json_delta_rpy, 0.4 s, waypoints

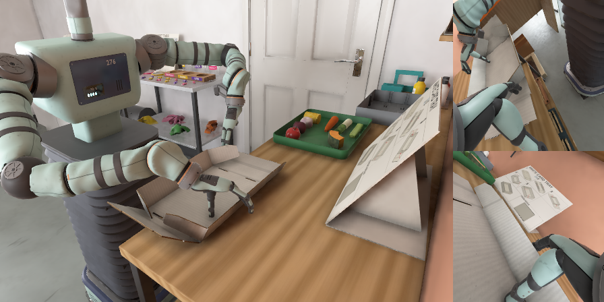R 622 -54 887, 27 13 -95, 86 42 30, 81, tips 11 -10 103, 18 89 104, 4 90 105. L 414 238 912, -12 32 -94, -31 89 34, 81, tips 12 31 89, 17 -110 90, 4 -111 91. Base. Camera 951 -472 1315, -55 70 -45, 80 60 -4

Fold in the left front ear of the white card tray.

{"right": {"position": {"x": 1.4, "y": -1.9, "z": -10.7}, "rotation": {"roll": 0.3, "pitch": -0.9, "yaw": -0.1}, "thumb": {"thumb_x": 3.0, "thumb_y": -2.0, "thumb_z": 0.0}, "index": {"index_x": 0.2, "index_y": 0.0, "index_z": -0.3}, "middle": {"middle_x": 0.0, "middle_y": 0.8, "middle_z": -0.4}}, "left": {"position": {"x": 29.8, "y": -58.8, "z": 10.7}, "rotation": {"roll": 0.1, "pitch": -0.3, "yaw": 0.1}, "thumb": {"thumb_x": 0.0, "thumb_y": -0.5, "thumb_z": 0.8}, "index": {"index_x": 1.1, "index_y": 1.1, "index_z": 0.5}, "middle": {"middle_x": -0.5, "middle_y": -0.3, "middle_z": -0.2}}, "base": {"forward": 0.0, "left": 0.5, "turn_left": 0.0}}
